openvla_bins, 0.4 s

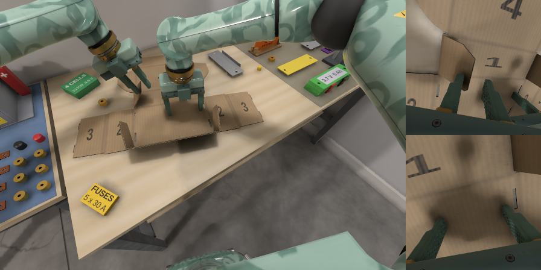R -55 -81 534, 0 57 82, 98 -18 12, 86. L -184 -145 513, 33 47 82, 92 -37 -15, 31. Base. Camera 408, 0 -57 -82

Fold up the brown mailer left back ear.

128 128 128 128 128 128 199 140 139 148 128 129 128 71 128 128 128
